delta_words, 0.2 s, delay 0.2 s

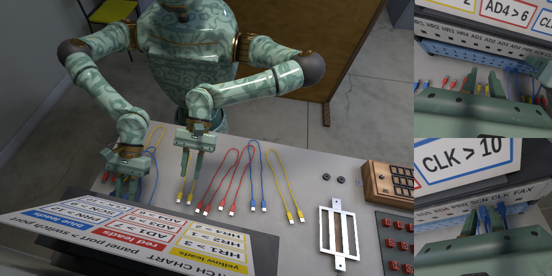R -244 648 250, -17 65 -74, -97 2 24, 27. L -59 615 305, -18 64 -75, -97 0 24, 27. Base. Camera 805, -1 82 57, 100 2 0

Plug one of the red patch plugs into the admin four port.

R right 6 up 22 away 26 tipaway 0 B500500500
